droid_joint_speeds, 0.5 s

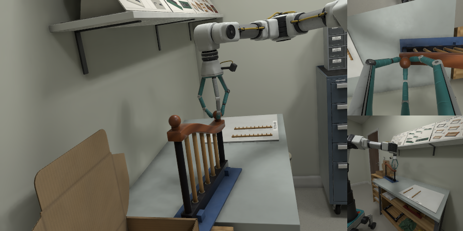R joints 56 80 -55 115 85 -94 12, 463 -470 238, 0 1 -100, 93 36 0, 28, tips 0 -21 199, 18 10 199, -16 10 200. Torso joints 461. Base. Camera 824 637 560, -17 -95 -25, -97 21 -14

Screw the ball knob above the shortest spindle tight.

[0.03, 0.01, -0.03, 0.01, 0.00, 0.01, 1.98, 0.92, 0.000, 0.003, 0.000, -0.004, -0.001, -0.002, 0.000, -0.005, -0.002, 0.000, 0.000, 0.000, 0.000]
